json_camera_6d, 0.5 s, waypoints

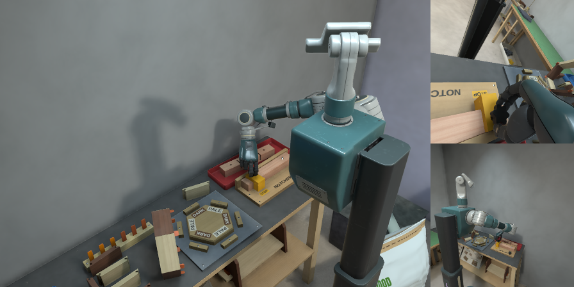R 157 113 1690, 5 80 60, 1 60 -80, 27, tips 11 25 123, 24 67 125, 6 68 125, -10 40 63, -21 39 57. Base. Camera 1186, -5 -81 -59
{"arm": {"position": [0.157, 0.113, 1.690], "rotation": [0.999, -0.046, -0.026, 0.007, 0.596, -0.803], "gripper": 0.027, "thumb": [0.011, 0.025, 0.123], "index": [0.024, 0.067, 0.125], "middle": [0.006, 0.068, 0.125], "ring": [-0.010, 0.040, 0.063], "little": [-0.021, 0.039, 0.057]}, "base": [0.000, 0.000, 0.000]}

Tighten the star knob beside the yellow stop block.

{"arm": {"position": [0.158, 0.113, 1.690], "rotation": [0.579, 0.461, -0.672, -0.813, 0.378, -0.442], "gripper": 0.010, "thumb": [0.023, 0.065, 0.106], "index": [0.021, 0.047, 0.118], "middle": [0.005, 0.046, 0.116], "ring": [-0.010, 0.040, 0.059], "little": [-0.020, 0.040, 0.054]}, "base": [0.000, 0.000, 0.000]}
